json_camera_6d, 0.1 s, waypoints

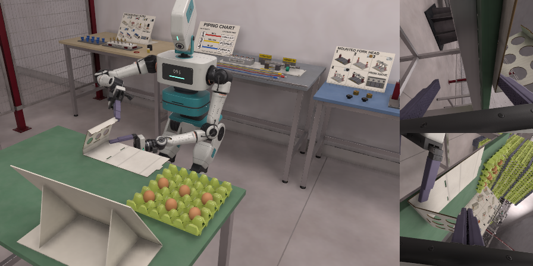R -397 -73 1636, 18 74 -65, 49 -64 -59, 2. L -437 105 1711, -87 20 -44, 2 -89 -45, 128. Base. Camera 1613, 4 -89 -45
{"right": {"position": [-0.397, -0.073, 1.636], "rotation": [0.855, 0.209, 0.475, 0.486, -0.642, -0.593], "gripper": 0.002}, "left": {"position": [-0.437, 0.105, 1.711], "rotation": [0.486, 0.404, -0.775, 0.023, -0.892, -0.451], "gripper": 0.128}, "base": [0.000, 0.000, 0.000]}

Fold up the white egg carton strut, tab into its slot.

{"right": {"position": [-0.369, -0.040, 1.634], "rotation": [0.710, 0.323, 0.626, 0.703, -0.390, -0.595], "gripper": 0.000}, "left": {"position": [-0.435, 0.116, 1.717], "rotation": [0.481, 0.407, -0.777, -0.002, -0.885, -0.466], "gripper": 0.128}, "base": [0.000, 0.000, 0.000]}
